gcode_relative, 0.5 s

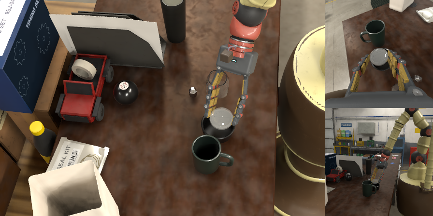R 365 197 75, 16 68 -71, 94 -34 -11, 61. Camera 341 805 1149, 15 -49 -86, -98 -15 -9

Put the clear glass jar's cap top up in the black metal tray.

G91 G1 X0.4 Y2.3 Z-17.6 A-0.1 B0.1 C0.1 S75.9
